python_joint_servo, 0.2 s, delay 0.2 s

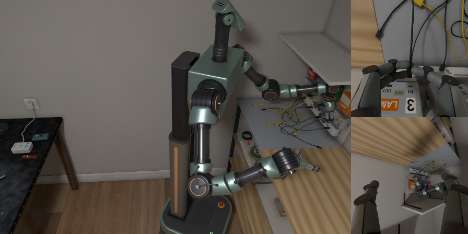R joints 11 41 122 86 -80 -127, 475 -177 286, 30 76 -58, -93 36 0, 126, tips 0 -75 146, 12 74 147, -12 74 147. L joints 38 20 69 14 -102 -71, 611 411 120, 10 6 -99, -45 89 0, 4, tips 0 12 129, 12 -7 130, -12 -11 131. Torso joints 799. Base. Camera 324 -1096 1096, -32 73 -60, 91 40 0
right.servo_j([0.185, 0.711, 2.124, 1.495, -1.397, -2.214])
right.gripper.move(0.126)
right.move_thumb(0.000, -0.075, 0.146)
right.move_index(0.012, 0.074, 0.147)
right.move_middle(-0.012, 0.074, 0.147)
left.servo_j([0.670, 0.354, 1.203, 0.248, -1.779, -1.247])
left.gripper.move(0.004)
left.move_thumb(0.000, 0.012, 0.129)
left.move_index(0.012, -0.007, 0.130)
left.move_middle(-0.012, -0.011, 0.131)
torso.move(0.799)
base.move(0.000, 0.000, 0.000)

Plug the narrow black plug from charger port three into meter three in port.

right.servo_j([0.183, 0.714, 2.128, 1.496, -1.394, -2.212])
left.servo_j([0.754, 0.355, 1.030, 0.225, -1.682, -1.284])
left.gripper.move(0.000)
left.move_thumb(0.000, -0.007, 0.115)
left.move_index(0.012, 0.008, 0.120)
left.move_middle(-0.012, 0.007, 0.120)
